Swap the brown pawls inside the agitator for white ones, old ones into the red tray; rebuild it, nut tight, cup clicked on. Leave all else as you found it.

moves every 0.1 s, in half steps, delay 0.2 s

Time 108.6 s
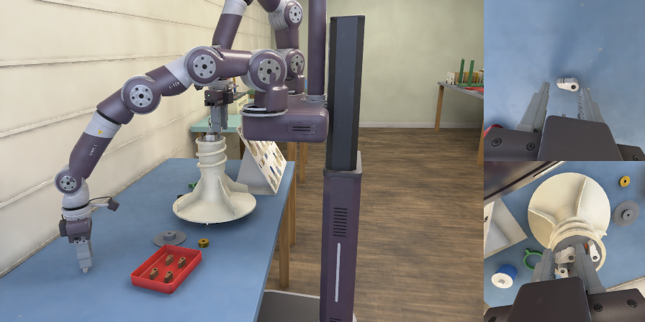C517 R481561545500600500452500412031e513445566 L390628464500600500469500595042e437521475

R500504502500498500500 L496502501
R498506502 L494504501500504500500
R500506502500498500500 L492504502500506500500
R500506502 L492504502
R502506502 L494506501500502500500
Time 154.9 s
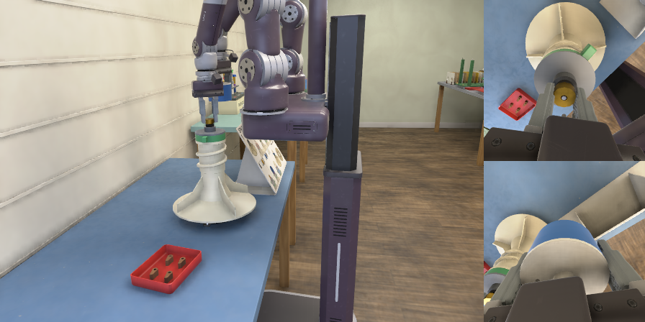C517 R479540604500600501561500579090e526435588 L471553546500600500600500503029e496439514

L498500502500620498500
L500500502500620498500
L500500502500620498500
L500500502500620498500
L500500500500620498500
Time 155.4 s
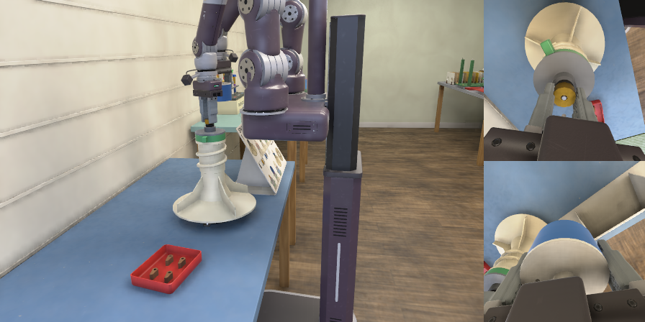C517 R478540604500600501561500579090e526435588 L471553546499600500549500413029e496439514

L500500500500620498500
L500500500500620498500
L500500500500594498500
L500500500500548498500
hold
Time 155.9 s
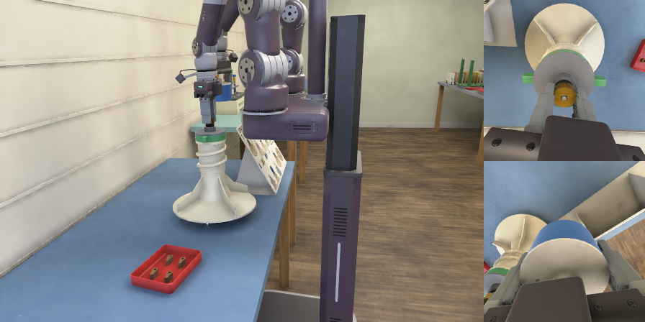C517 R479540604500600501561500579090e526435588 L471553546499600500450500413029e496440514

hold
hold
L500500500500500500514
L500500500500500500513
hold
hold
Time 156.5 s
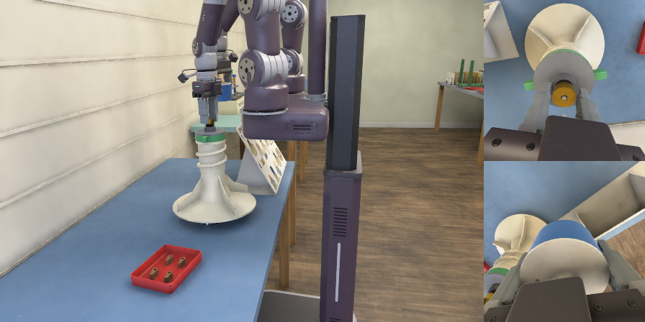C517 R478540604500600501561500579090e526435588 L471553546499600500445500416042e496440514

L502498498500474500500
L502498498500428500500
L500500500500394500500
L500500500500382500500
L500500500500380500500
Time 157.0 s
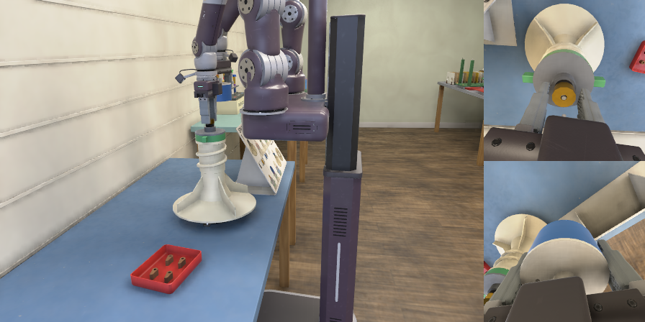C517 R479540604500600501561500579090e526435588 L471553546500600500487500401042e496440514

L502500500500380500500
L502500500498382500500
L500500500498382500500
L500500500498382502500
L500500498500380502500
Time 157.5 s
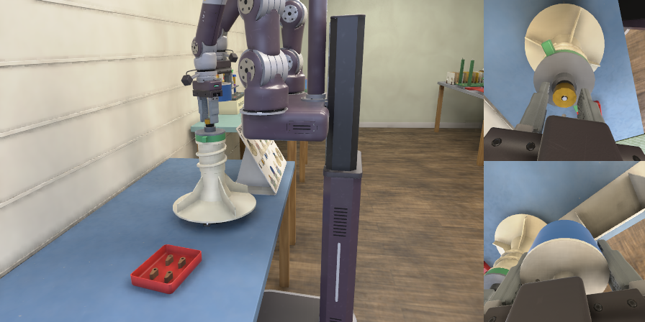C517 R478540604500600501561500579090e526435588 L471553546500600500582500442042e496440514

L502500498500380500500
L502500500500380500500
L500500500500382500500
L500498500500382500500
L500498500500382500500
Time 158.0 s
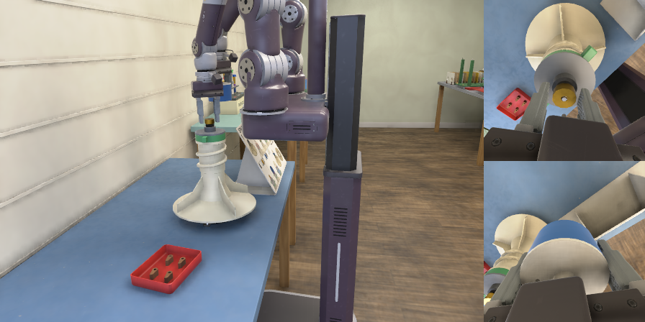C517 R478540604500600501561500579090e526435588 L471553546500600500589500546042e496440514

L502500500500380500500
L502500498500380500500
L500500498498382500500
L500500500498382500500
L500500500500382502500
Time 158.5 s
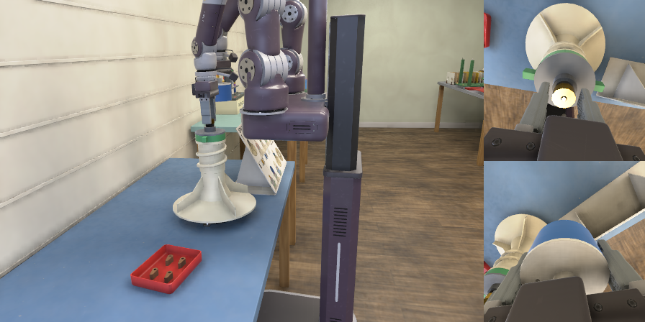C517 R479540604500600501561500579090e526435588 L471553546500600500501500600042e496440514

L502500500500380502500
L502500500500382502500
L500500500500382500500
L500498500500380500500
L500498500500380500500
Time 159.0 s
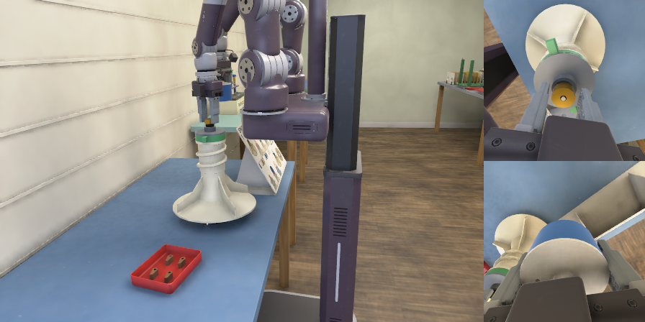C517 R479540604500600501561500579090e526435588 L471553546500600500412500548042e496440514

L502500500500382502500
L502500498498408502500
L500500498498454500500
L500500500500486500500
L500500500
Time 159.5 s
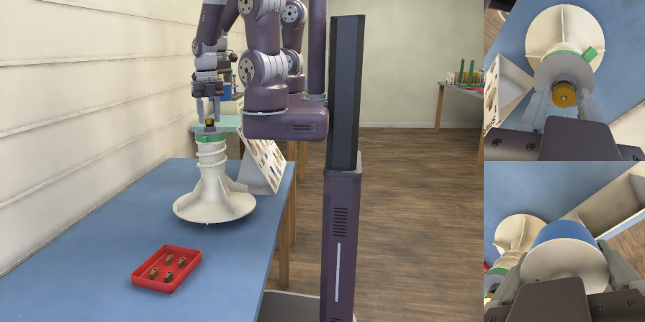C517 R479540604500600501561500579090e526435588 L471553546500600500406500465042e496440514

hold
L500500500500502500460
L500500500500502500460
L502500500500500500467
L500500498
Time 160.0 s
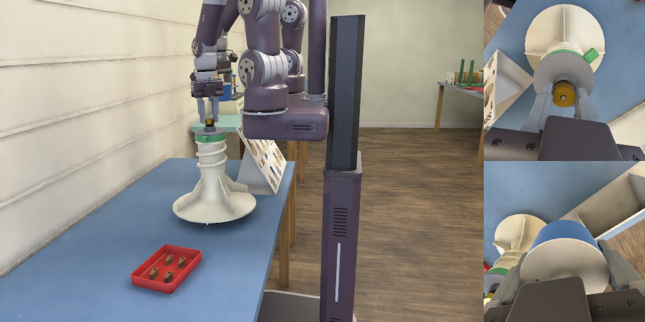C517 R479540604500600500561500579090e526435588 L471553546500600500407500464030e496440514

L500500498500526500500
L500500498500572500500
L500500498500606500500
L500500498500618500500
L498500498500620498500
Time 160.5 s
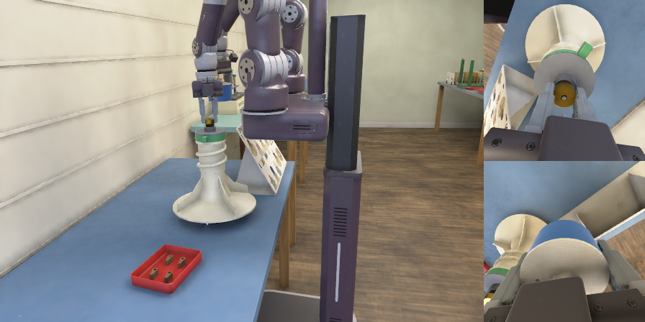C517 R479540604500600500561500579090e526435588 L471553546500600500400500507029e496440514

L498500498500620498500
L498500498500622498500
L498500498500622498500
L498500498500620498500
L498500498500620498500
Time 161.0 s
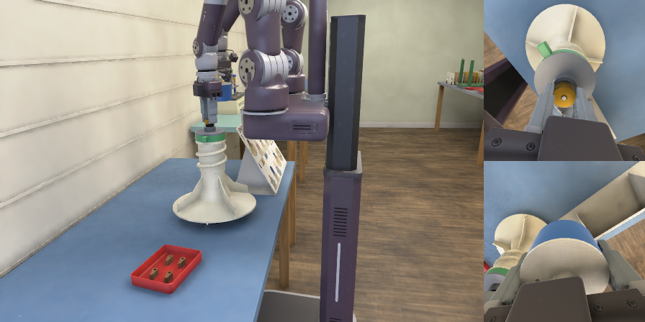C517 R479540604500600500561500579090e526435588 L471553546499600500460499592029e496440514

L498500500500620498500
L498500500500620498500
L496500501500620498500
L498500500500620498500
L498500500500620500500
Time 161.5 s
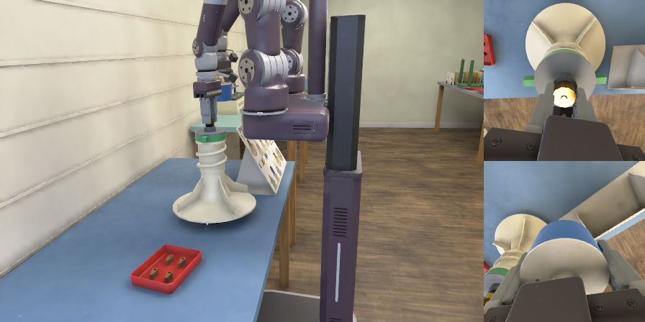C517 R479540604500600501561500579090e526435588 L471553546500600500563500578029e496440514

L498500502500622500500
L498500502500620498500
L498500502500620498500
L498500502500620498500
L498500502502620498500
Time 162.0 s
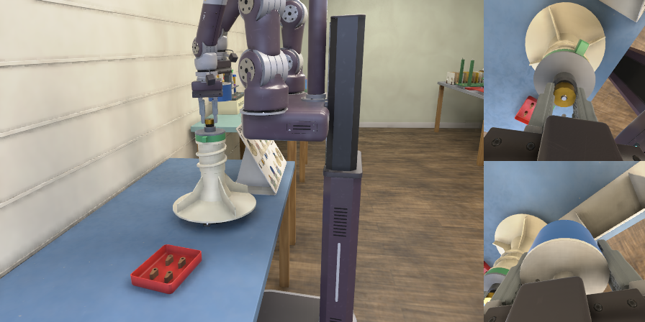C517 R479540604500600501561500579090e526435588 L471553546499600500598501481029e496440514

L500500502500620498500
L500500502500622498500
L500500502500620498500
L500500500500620498500
L500500500500620498500
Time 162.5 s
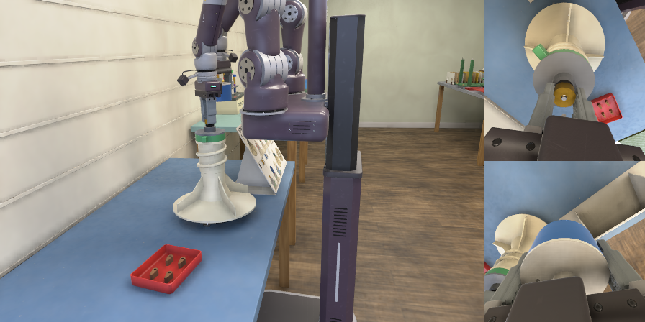C517 R478540604500600501561500579090e526435588 L471553546499600500528500404029e496440514

L500500500500620498500
L500500500500594498500
L500500500500548498500
hold
hold
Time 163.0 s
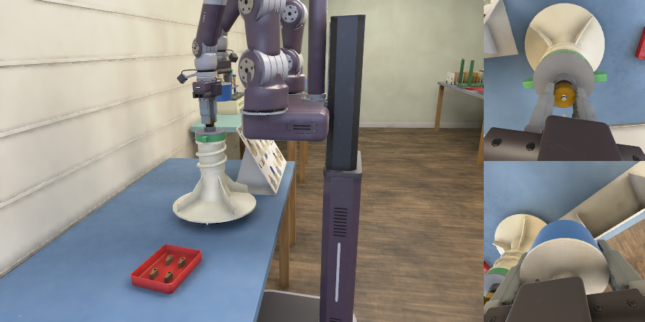C517 R479540604500600501561500579090e526435588 L471554546499600500446500416029e496440514

hold
L500498500500500500514
L500498500500500500513
hold
hold
L502500498500474500500
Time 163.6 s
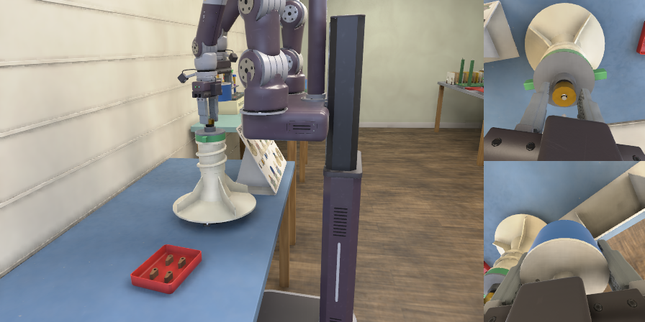C517 R478540604500600501561500579090e526435588 L471553546499600500445500416042e496440514

L502500498500428500500
L500500500500392500500
L500500500500382500500
L500500500500382500500
L502500500498380500500
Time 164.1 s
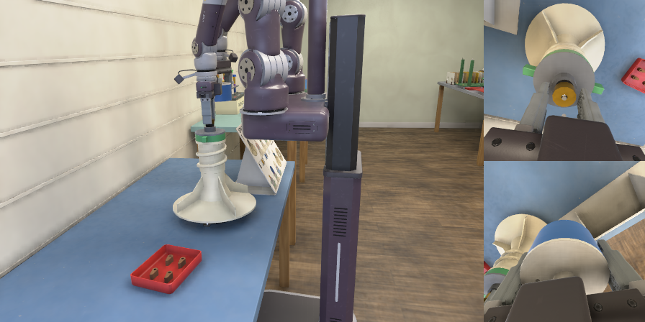C517 R478540604500600501561500579090e526435588 L471553546500600501508501400042e496440514

L502500500498380500500
L500500500500382500500
L500500498500382502500
L500500498500380500500
L502500500500380500500
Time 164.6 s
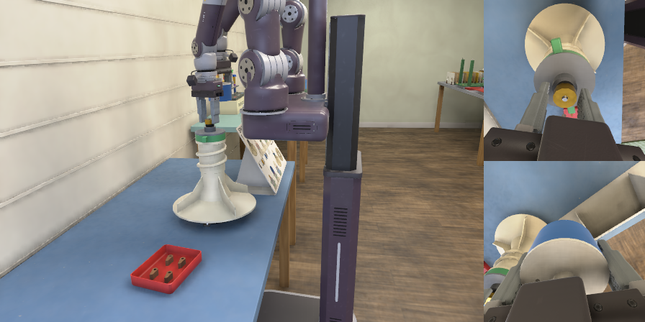C517 R478540604500600500561500579090e526435588 L471553546500600500592500461042e496440514

L502500500498382500500
L502500500498382500500
L500498500500380500500
L500498500500380502500
L500500500500382502500
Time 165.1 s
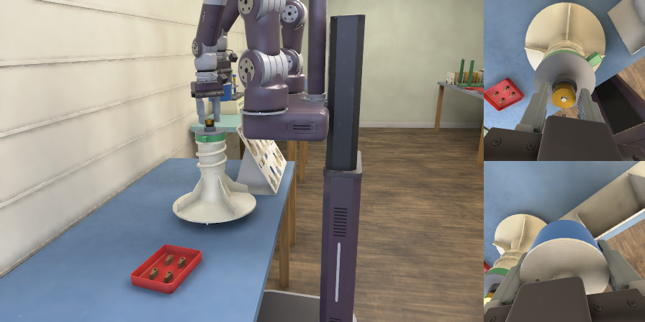C517 R478540604500600500561500579090e526435588 L471553546500600500577500564042e496440514

L500500500500382500500
L500500498500380500500
L500500498500380500500e499498504
L502500500500382502500
L502500500500382502500
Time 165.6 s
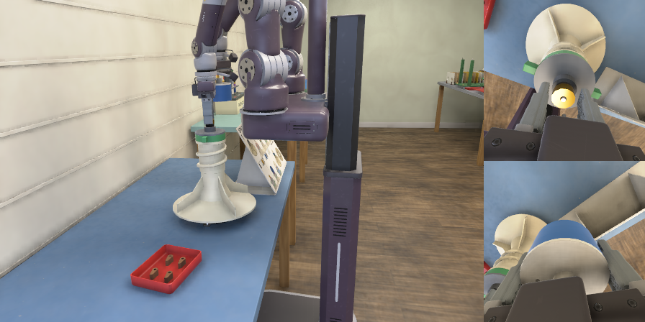C517 R478540604500600501561500579090e526435588 L471553546500600500479500598042e496440514

L502500500500382500500
L500498500500380500500
L500498500500382500500
L500500500500382502500
L500500498498380502500
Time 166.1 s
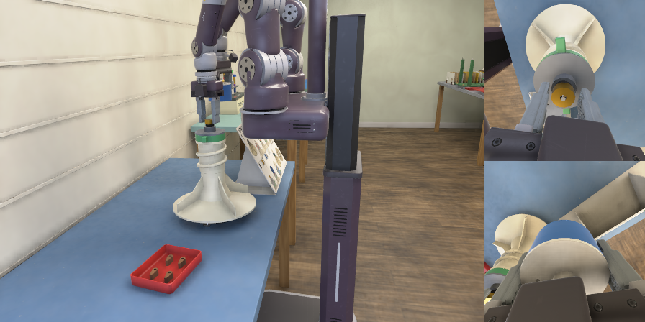C517 R478540604500600501561500579090e526434588 L471553546500600500404500527042e496440514

L502500498500406500500
L502500500500454500500
L500500500500488500500
hold
hold
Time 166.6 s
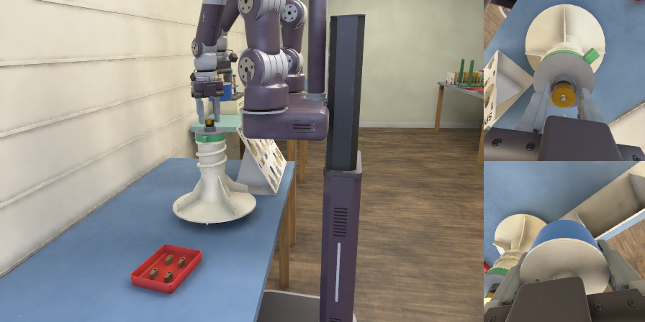C517 R478540604500600501561500579090e526434588 L471553546500600500407500464042e496440514

L502500500500500500460
L502500500500500500460
L500500500500500500467
hold
L500500498500526500500
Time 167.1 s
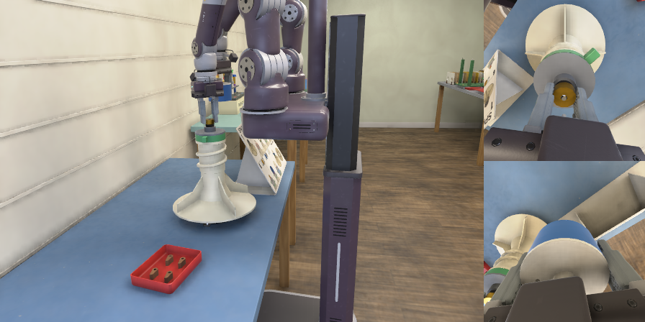C517 R479540604500600500561500579090e526434588 L471554546500600500407500464030e496440515

L500500498500572500500
L500500498500608500500
L500500498500620500500
L498500498500620500500
L498500498502620500500
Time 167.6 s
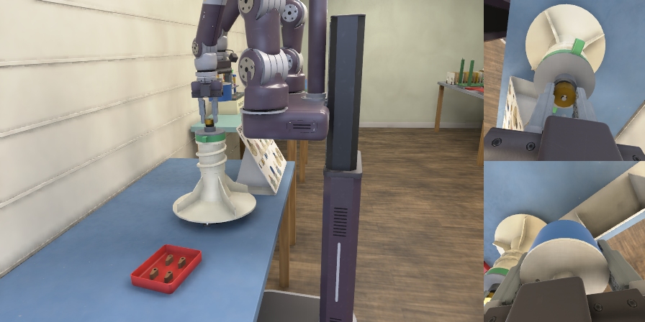C517 R479540604500600500561500579090e526434588 L471554546500600500404500529029e496440515

L498500498502622498500
L498500498500620498500
L498500498500620500500
L498500500500620500500
L498500500500620498500
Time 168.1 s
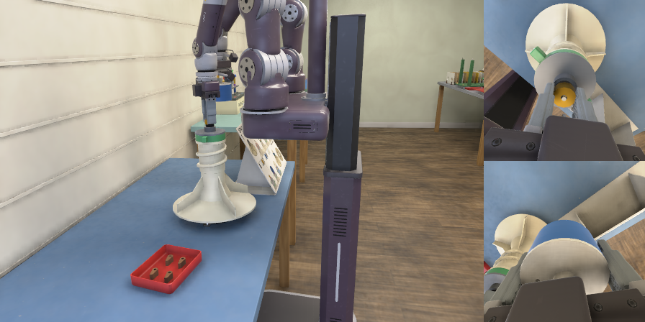C517 R479540604500600501561500579090e526434588 L471554546500600500481500598029e496440514

L498500500500620498500
L498500500500622498500
L498500500500622500500
L498500500500620500500
L498500500502620498500
